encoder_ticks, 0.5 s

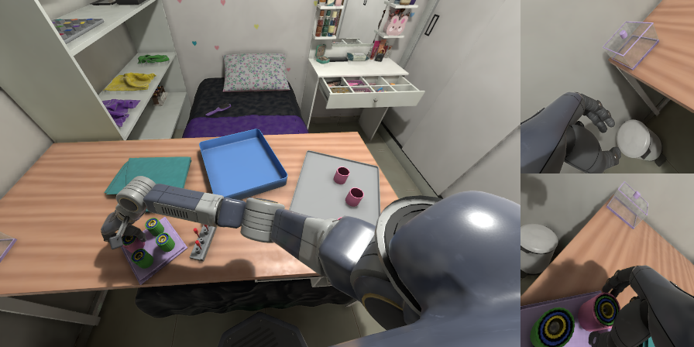R joints -20 54 -45 49 45 -57 -15, 514 210 61, -2 -1 -100, 42 91 -1, 59, tips 15 10 124, 24 84 125, 6 84 125, -10 41 59, -22 40 54. L joints 85 26 -44 118 10 -100 19, 342 495 166, 0 0 -100, -61 -80 0, 29, tips 14 -25 124, 24 -69 125, 6 -69 125, -10 -40 66, -21 -39 60. Torso joints 656. Base. Head -26 49. Camera 104 -32 665, 59 -29 -75, -44 -90 0
1820,2667,1535,2600,2558,1395,1875,59,15,10,124,24,84,125,6,84,125,-10,41,59,-22,40,54,3020,2346,1553,3389,2160,909,2260,29,14,-25,124,24,-69,125,6,-69,125,-10,-40,66,-21,-39,60,656,0,0,2048,1749,2601

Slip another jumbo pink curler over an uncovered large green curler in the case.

1854,2671,1538,2685,2547,1325,1907,61,15,9,124,24,85,125,6,85,125,-10,41,65,-21,39,59,3020,2346,1553,3390,2160,909,2260,29,14,-25,124,24,-69,125,6,-69,125,-10,-40,66,-21,-39,60,656,0,0,2048,1750,2601
